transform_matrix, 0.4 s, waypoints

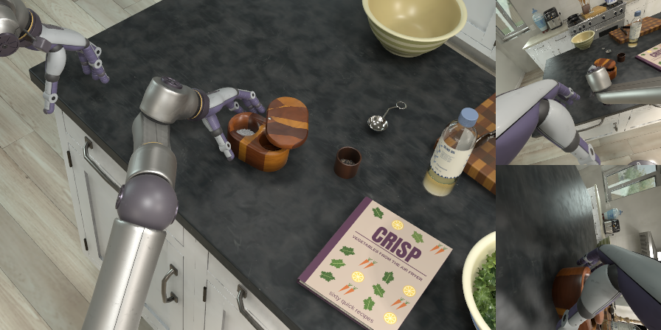R 716 -111 44, 14 -59 -79, 98 17 5, 106, tips 17 -13 136, 28 115 137, 5 116 138, -18 116 134. L 460 101 277, -15 -20 -97, -98 12 13, 106, tips 17 12 136, 28 -115 137, 5 -116 138, -18 -116 134. Camera -230 -565 1240, 57 26 -78, 49 -87 7
right matrix: -0.111 0.984 0.141 0.716 0.787 0.174 -0.591 -0.111 -0.606 0.045 -0.794 0.044; gripper: 0.106; thumb: 0.017 -0.013 0.136; index: 0.028 0.115 0.137; middle: 0.005 0.116 0.138; ring: -0.018 0.116 0.134
left matrix: -0.092 -0.984 -0.151 0.460 -0.973 0.121 -0.198 0.101 0.213 0.128 -0.969 0.277; gripper: 0.106; thumb: 0.017 0.012 0.136; index: 0.028 -0.115 0.137; middle: 0.005 -0.116 0.138; ring: -0.018 -0.116 0.134

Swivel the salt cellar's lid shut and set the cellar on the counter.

right matrix: -0.059 0.996 0.068 0.718 0.647 0.090 -0.757 -0.112 -0.760 -0.001 -0.650 0.041; thumb: 0.017 -0.012 0.136; middle: 0.005 0.116 0.137; ring: -0.017 0.116 0.134
left matrix: -0.092 -0.984 -0.151 0.460 -0.973 0.121 -0.199 0.101 0.214 0.128 -0.968 0.277
